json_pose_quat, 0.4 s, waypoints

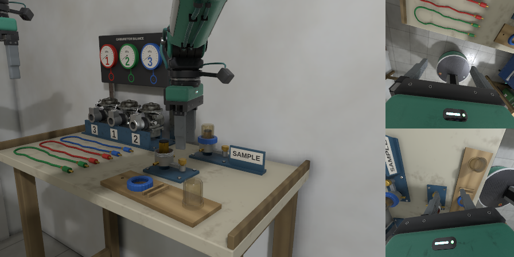R 672 -263 114, 0 0 -100, -97 -23 0, 52. L 511 155 253, -1 -1 -100, 0 -100 1, 110. Camera 139 -613 296, 82 51 -24, 53 -85 0
{"right": {"position": [0.672, -0.263, 0.114], "rotation": [0.001, 0.784, -0.620, -0.002], "gripper": 0.052}, "left": {"position": [0.511, 0.155, 0.253], "rotation": [0.003, 1.000, 0.000, -0.005], "gripper": 0.110}}

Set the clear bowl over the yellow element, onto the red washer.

{"right": {"position": [0.609, -0.313, 0.114], "rotation": [0.002, 0.963, -0.269, -0.003]}, "left": {"position": [0.511, 0.156, 0.254], "rotation": [0.000, 1.000, 0.000, -0.001]}}
